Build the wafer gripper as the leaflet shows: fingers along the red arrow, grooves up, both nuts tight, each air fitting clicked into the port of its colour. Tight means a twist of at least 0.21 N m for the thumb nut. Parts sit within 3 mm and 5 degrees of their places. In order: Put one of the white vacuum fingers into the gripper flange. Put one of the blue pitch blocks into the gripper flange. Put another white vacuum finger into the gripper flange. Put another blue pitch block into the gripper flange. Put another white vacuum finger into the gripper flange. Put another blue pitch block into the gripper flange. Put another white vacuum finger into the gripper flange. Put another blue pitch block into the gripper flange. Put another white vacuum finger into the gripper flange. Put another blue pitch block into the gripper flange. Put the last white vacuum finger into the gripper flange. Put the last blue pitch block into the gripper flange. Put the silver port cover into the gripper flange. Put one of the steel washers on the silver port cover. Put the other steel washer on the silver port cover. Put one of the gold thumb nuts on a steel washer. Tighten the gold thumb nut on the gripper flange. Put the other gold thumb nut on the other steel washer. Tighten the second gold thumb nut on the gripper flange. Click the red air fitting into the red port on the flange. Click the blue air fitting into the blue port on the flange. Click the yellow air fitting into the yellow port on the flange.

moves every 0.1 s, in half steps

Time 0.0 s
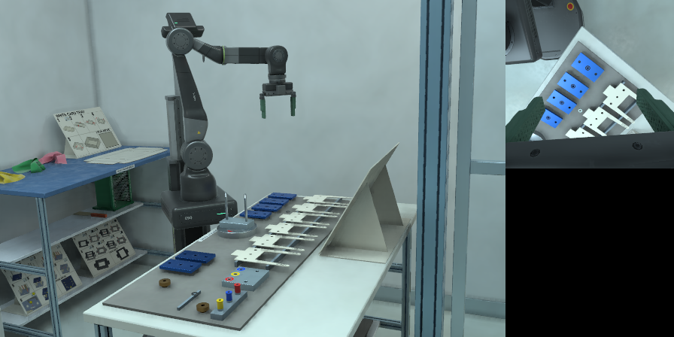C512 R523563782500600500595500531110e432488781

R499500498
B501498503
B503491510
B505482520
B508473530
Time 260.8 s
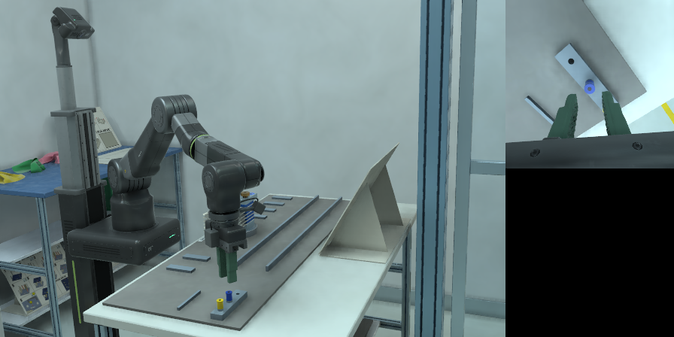C512 R479626542500600500552500415029e444538623

hold
hold
R500526503
R500552503
R500554503
R500536503500500500471
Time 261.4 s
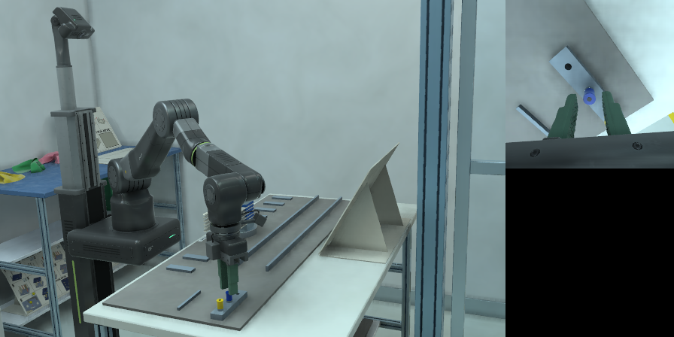C512 R480634542500600500552500415029e445542622

R498518504
R497508502
R498502501
hold
R500498503
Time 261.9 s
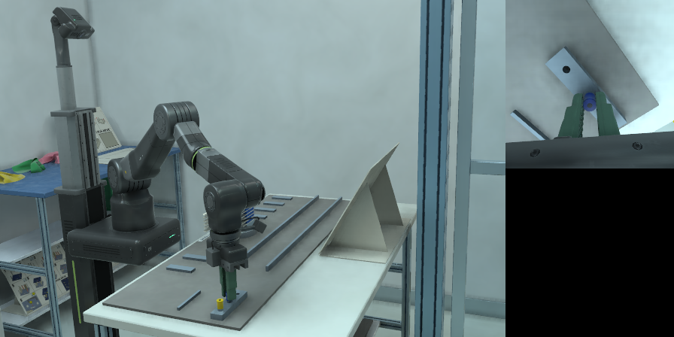C512 R479637542500600500552500415014e445543621

hold
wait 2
R500478503
R499458506
R501444517
R502446534
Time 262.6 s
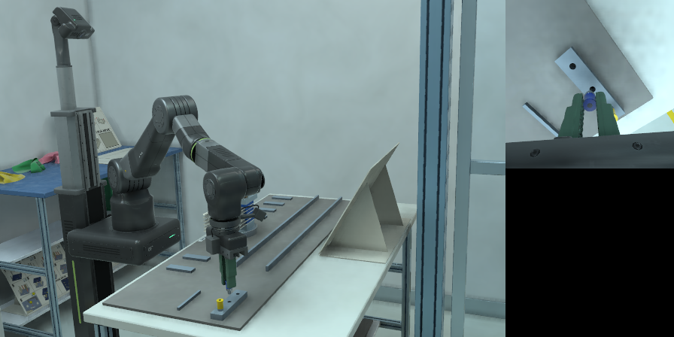C512 R480629544500600500552500415014e445539623

R505450560
R508454583
R510458599
R511462607
R511468609
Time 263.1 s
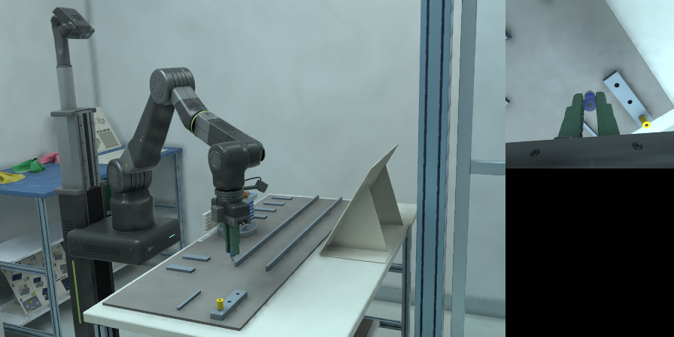C512 R482618567500600500552500415014e442520639

R510470612
R510470612
R510470612
R512472611
R512472611
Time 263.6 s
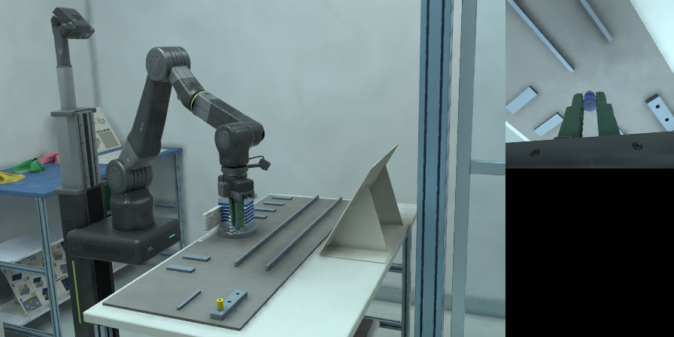C512 R485611597500600500552500415014e437506659

R512472611500500500500
R510472612
R512474611
R511474609
R511472609
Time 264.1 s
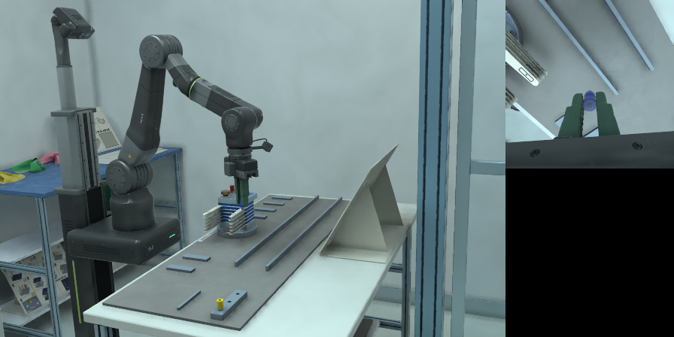C512 R488604626500600499552499415014e430496677

R509472611
R510472612
R512474611
R512478611
R511484609
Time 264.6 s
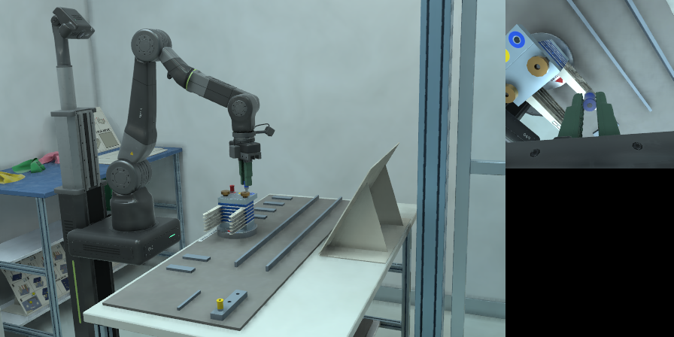C512 R491597656500600499552499415014e421491691

R511492609
R511502607
R509518595
R508532578
R507540556
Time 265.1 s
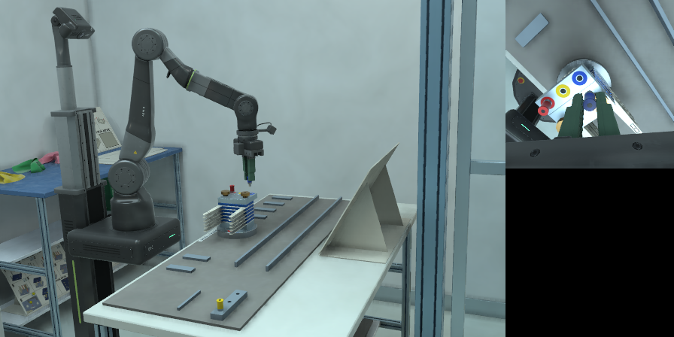C512 R493602680500600499552499415014e419490698

R503542536
R501526517
hold
hold
R499500498
hold
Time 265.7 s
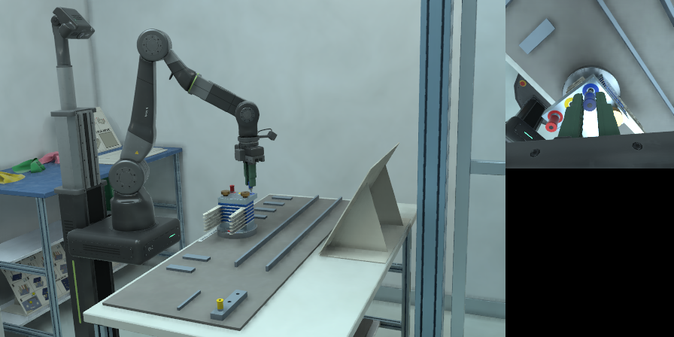C512 R494606684500600500552500415014e422491699

R499504498
R499508498
R499512498
R499512498
R497508500
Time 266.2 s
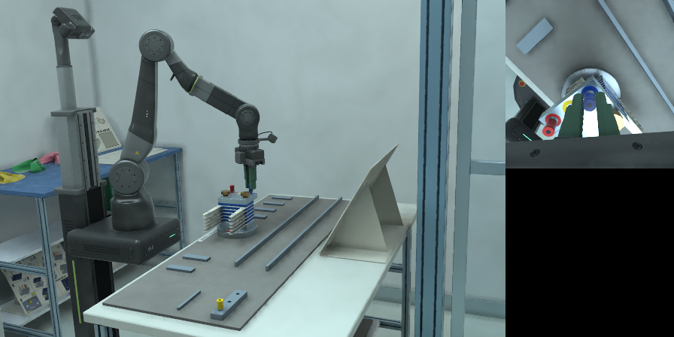C512 R494609683500600500552500415014e424492699

hold
hold
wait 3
R498500497
hold
hold
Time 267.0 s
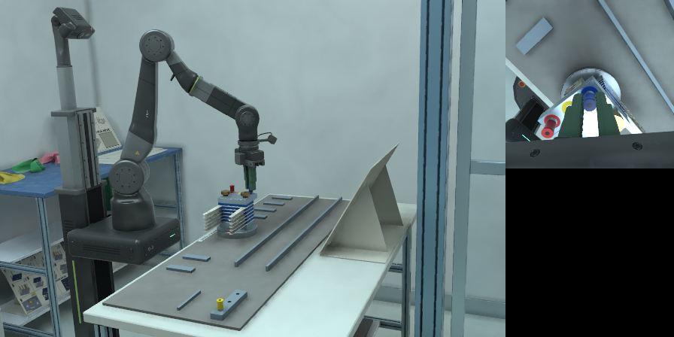C512 R494609683500600500552500415014e424492699

R499504498
R499508498
R497510500
R497514500
R497518500
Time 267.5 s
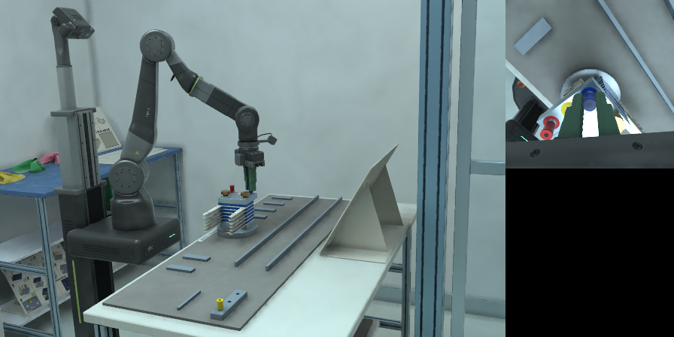C512 R494610683501600500552499415014e424492699

R497522500
R497524500
R498524497
R499524498
R499524498
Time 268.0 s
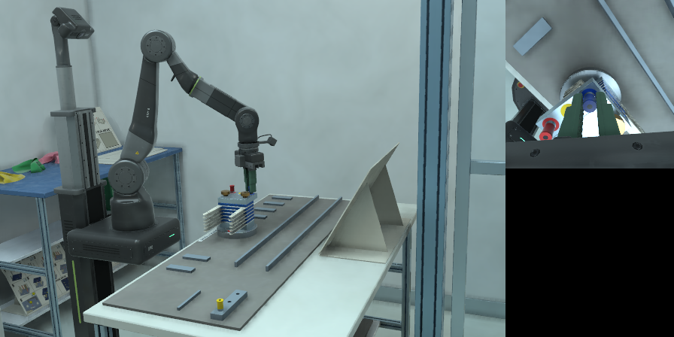C512 R494611683501600500552499415014e425492699

hold
hold
R497510500
R496502498
R496498498
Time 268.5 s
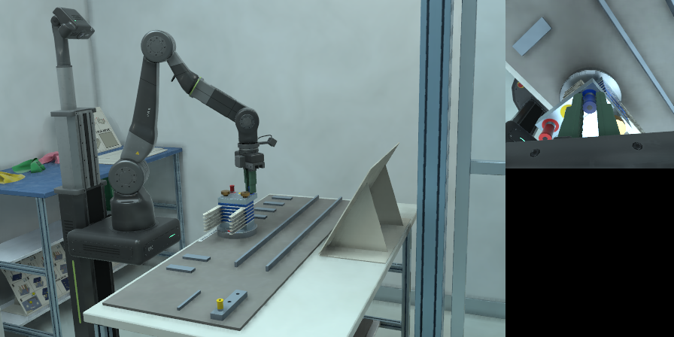C512 R494611683501600500552499415014e425492699

R497494500
R499492498
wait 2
R499496498500500500512
R499500498
hold
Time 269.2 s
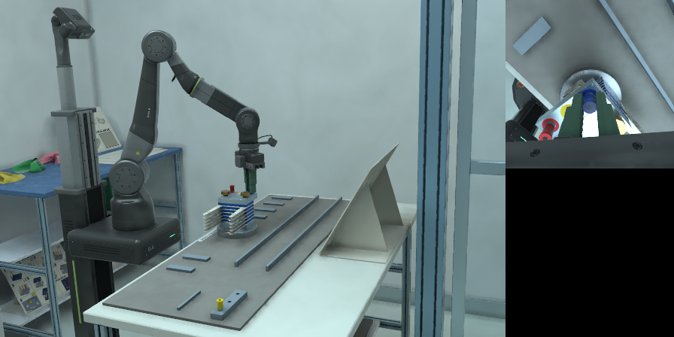C512 R494611683500600500552500415014e425492699

hold
hold
R497500500
hold
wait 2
R498472497500500500503
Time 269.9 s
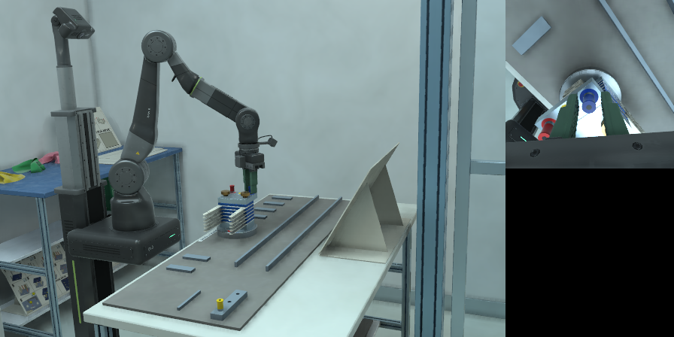C512 R494611683500600500552500415026e425492699

R496442488
R493424469
R490426446
R488444420500500500503
R487470400
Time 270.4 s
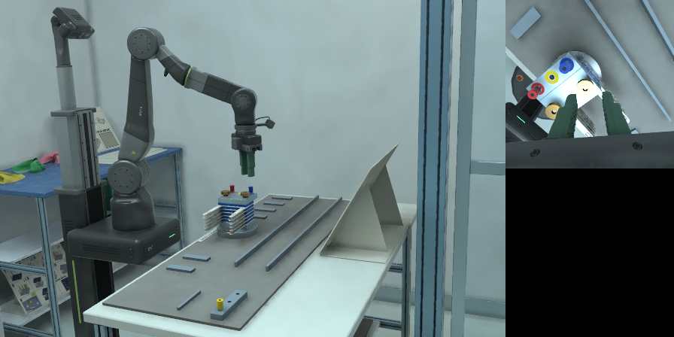C512 R492594669500600500552500415029e416490697

R484498390
R485518389
R484530390
R485536392
R484538393
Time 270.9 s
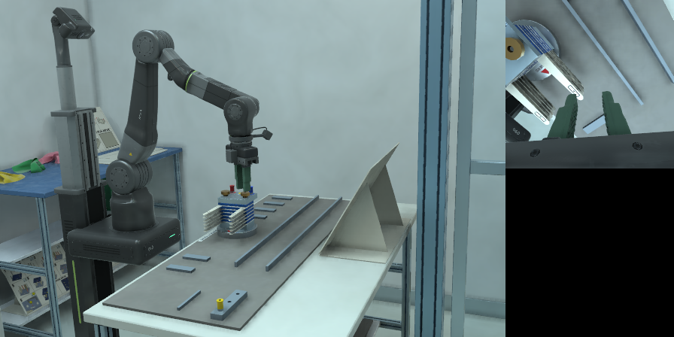C512 R488600640500600500552500415029e423492687

R484538393
R485540392
R485540392
R484538393
R484534393
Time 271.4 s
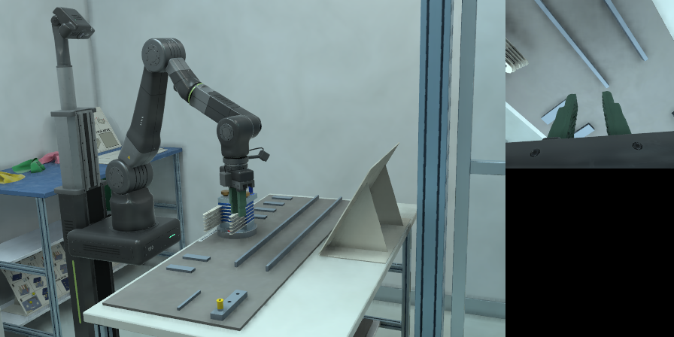C512 R484610611500600500552500415029e433499671

R484532393
R484530393
R485528392
R484526390
R484522390
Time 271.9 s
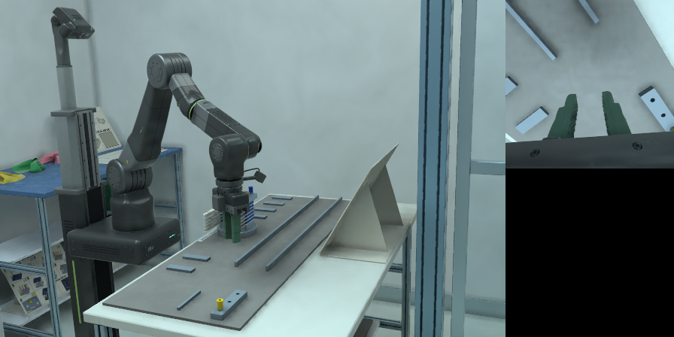C512 R481618581500600500552500415029e439510651

R482520391
R484520393
R485518392
R485516392
R485514394
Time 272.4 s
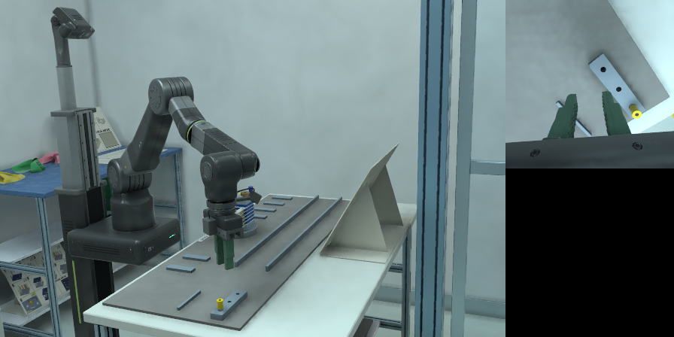C512 R477623552500600500552500415029e441527632

R485512404
R487510416
R488508430
R492506445
R496502470
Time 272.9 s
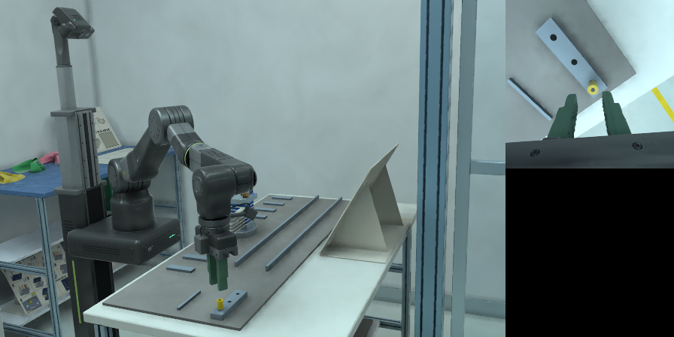C512 R474626532500600500552500415029e442545617

hold
R500496503
hold
hold
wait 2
R499498506
